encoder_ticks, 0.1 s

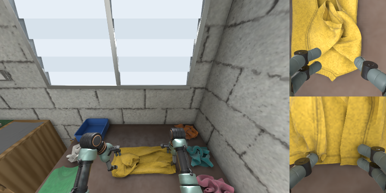R joints 22 -8 87 -7 -107 1, 536 -180 30, 3 2 -100, 100 0 3, 60, tips 0 -39 145, 12 38 147, -12 38 147. L joints 12 2 114 24 -115 13, 475 168 105, 14 -34 -93, -99 -3 -14, 50, tips 0 34 145, 12 -33 146, -12 -33 147. Torso joints 762. Base. Head 0 28. Camera 145 0 712, 88 0 -47, 0 -100 0
2303,1953,3036,1967,827,2055,60,0,-39,145,12,38,147,-12,38,147,2184,2074,3344,2326,740,2191,50,0,34,145,12,-33,146,-12,-33,147,762,0,0,2048,2049,2366

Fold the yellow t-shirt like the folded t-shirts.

2302,1954,3031,1968,834,2056,61,0,-39,146,12,38,147,-12,38,147,2184,2074,3344,2325,740,2191,50,0,34,145,12,-32,146,-12,-32,147,762,0,0,2048,2048,2367
